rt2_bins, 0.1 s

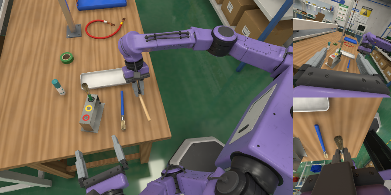R 514 104 76, -34 21 -92, -52 -85 0, 14. L 429 384 224, 87 -48 -7, -47 -87 12, 94. Camera 255 409 750, 28 -40 -87, -78 -63 3

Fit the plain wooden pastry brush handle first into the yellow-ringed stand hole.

0 129 129 136 131 120 130 254 128 128 128 128 128 128 0
